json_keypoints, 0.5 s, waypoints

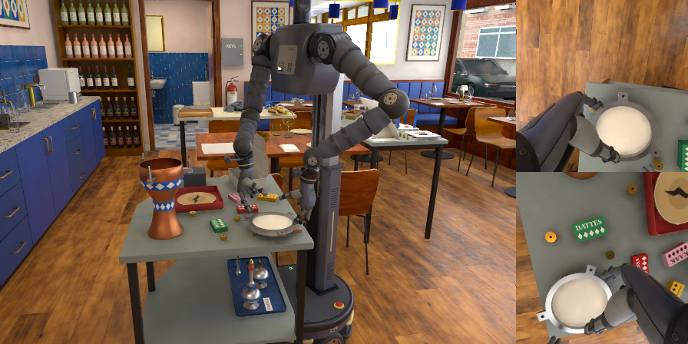R 345 137 101, -30 69 -66, 26 -60 -75, 90, tips 15 -5 125, 23 99 125, 6 100 125, -10 40 66, -21 39 60. L 287 275 102, 29 -69 -66, 25 -61 75, 89, tips 15 6 125, 23 -96 127, 6 -99 126, -10 -40 66, -22 -39 60. Base. Camera 1092 1355 666, -50 -81 -30, -85 52 0
{"right": {"points": [380.3, 53.9, 180.0, 330.4, 170.2, 142.6, 358.9, 103.9, 59.7], "thumb": [14.7, -5.4, 124.6], "index": [23.4, 99.3, 125.4], "middle": [6.0, 99.6, 125.1], "ring": [-9.5, 40.5, 66.5], "little": [-21.1, 39.3, 59.7]}, "left": {"points": [251.9, 358.4, 180.9, 300.6, 242.1, 142.7, 273.7, 308.3, 61.0], "thumb": [14.9, 5.9, 124.6], "index": [23.2, -96.4, 127.0], "middle": [6.3, -99.1, 125.5], "ring": [-10.1, -40.4, 65.9], "little": [-21.7, -39.3, 59.7]}, "base": [0.0, 0.0, 0.000]}

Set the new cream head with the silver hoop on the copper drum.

{"right": {"points": [377.4, 59.6, 146.1, 328.6, 176.3, 108.6, 356.4, 109.8, 25.9], "thumb": [14.8, -6.1, 124.5], "index": [23.6, 99.4, 124.9], "middle": [6.0, 99.0, 124.8], "ring": [-9.6, 40.5, 66.6], "little": [-20.8, 39.2, 60.1]}, "left": {"points": [254.8, 352.6, 146.5, 303.4, 236.3, 108.2, 276.4, 302.8, 26.4], "thumb": [15.0, 5.6, 123.9], "index": [24.3, -100.0, 125.2], "middle": [6.3, -99.2, 124.8], "ring": [-10.1, -40.4, 66.0], "little": [-21.5, -39.3, 59.8]}, "base": [-0.1, 0.0, 0.000]}
